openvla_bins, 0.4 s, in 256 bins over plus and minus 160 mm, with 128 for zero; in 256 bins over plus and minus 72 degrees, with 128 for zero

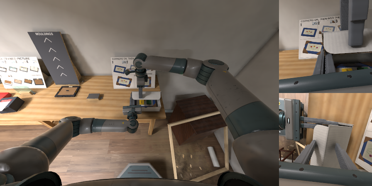R 7 0 726, 0 68 74, -1 -74 68, 65. L -58 18 779, -5 -72 69, 100 -7 0, 2. Base. Head 0 48. Camera 713, 0 -67 -75

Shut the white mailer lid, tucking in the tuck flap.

128 128 131 128 128 128 125 128 128 128 128 128 128 0 128 128 128 128 128
